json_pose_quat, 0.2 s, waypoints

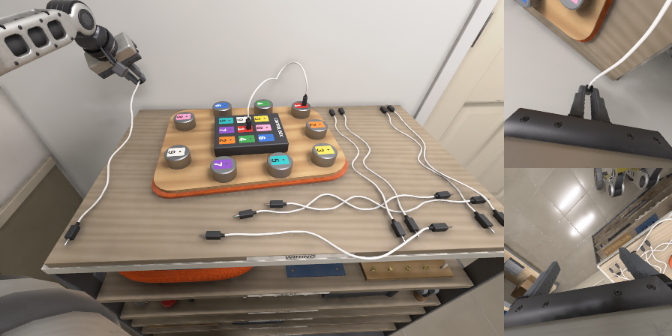R 342 -381 291, 0 0 -100, 0 100 0, 110. L 558 614 156, 59 13 -80, -64 68 -36, 12. Base. Head 26 43. Camera 114 36 422, 65 32 -69, 44 -90 0
{"right": {"position": [0.342, -0.381, 0.291], "rotation": [0.001, -0.001, -1.000, 0.000], "gripper": 0.110}, "left": {"position": [0.558, 0.614, 0.156], "rotation": [0.310, -0.396, 0.862, -0.066], "gripper": 0.012}, "base": [0.000, 0.000, 0.000], "head": [0.454, 0.759]}

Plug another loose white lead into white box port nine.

{"right": {"position": [0.343, -0.381, 0.292]}, "left": {"position": [0.560, 0.584, 0.205], "rotation": [0.243, -0.492, 0.823, -0.149], "gripper": 0.000}}
